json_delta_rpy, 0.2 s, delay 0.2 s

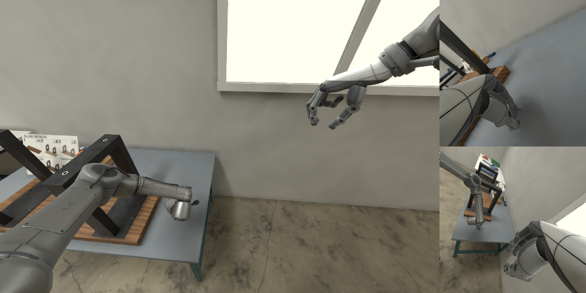R 485 -298 1302, 0 0 -100, 65 76 0, 24, tips 15 30 134, 25 71 135, 7 71 135, -11 43 71. L 592 228 679, 7 7 -99, -72 -68 -10, 0, tips 18 -43 122, 20 -57 123, 7 -47 72, -11 -45 64. Base. Head -2 37. Camera 142 -5 1490, 79 -3 -61, -4 -100 0

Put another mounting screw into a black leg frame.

{}
